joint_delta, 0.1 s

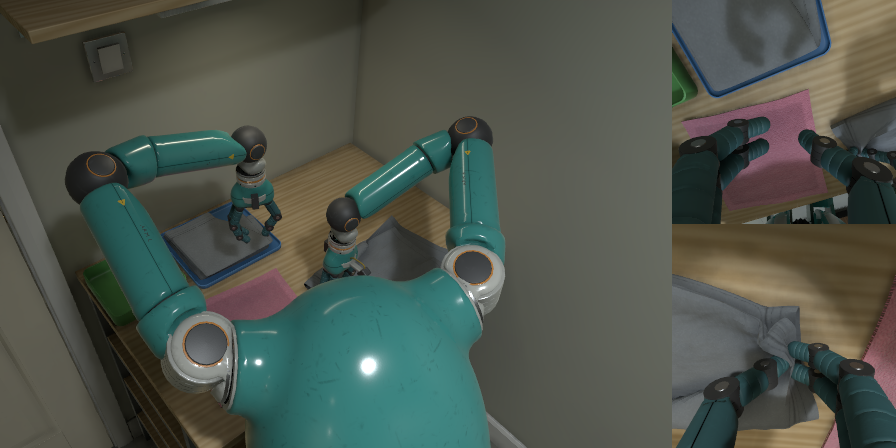R joints 125 59 -102 133 90 -65 -18, 353 -103 829, 0 0 -100, -45 89 0, 0, tips 0 -3 145, 12 11 146, -12 12 146. L joints 139 53 -99 103 -64 76 -22, 467 59 959, 0 0 -100, -8 -100 0, 26, tips 0 22 145, 12 -21 146, -12 -21 146. Torso joints 395. Base. Camera -436 239 1820, 68 -28 -67, -35 -94 4

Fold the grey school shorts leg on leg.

R498508498516492500510500t500523486i500481492m500480491 L500500500500500500500499t500500500i500500500m500500500
